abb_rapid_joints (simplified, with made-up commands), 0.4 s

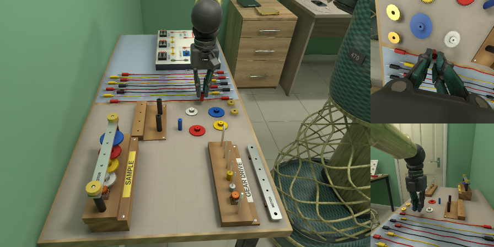R joints 111 39 63 118 -81 -71 -9, 636 -99 56, 0 0 -100, 99 -13 0, 12. Torso joints 551. Camera 817 576 499, -14 -75 -65, -98 18 1
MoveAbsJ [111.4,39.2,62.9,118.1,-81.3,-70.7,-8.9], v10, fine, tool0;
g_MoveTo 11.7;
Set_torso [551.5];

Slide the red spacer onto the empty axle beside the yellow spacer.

MoveAbsJ [112.4,31.0,67.2,114.6,-76.7,-72.6,-4.8], v300, fine, tool0;
g_MoveTo 0.3;
